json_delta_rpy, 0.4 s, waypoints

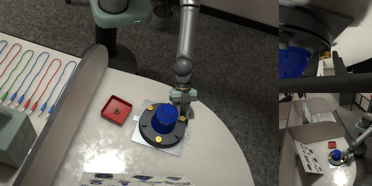R 753 159 61, 70 -8 -71, 12 99 0, 29. Base. Camera 1218 -301 1169, -47 23 -85, 25 96 12

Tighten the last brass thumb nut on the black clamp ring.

{"arm": {"position": {"x": 0.0, "y": 0.0, "z": 1.0}, "rotation": {"roll": 0.1, "pitch": 0.0, "yaw": -0.1}, "grip": 0.00}, "base": {"forward": 0.1, "left": 0.0, "turn_left": 0.0}}
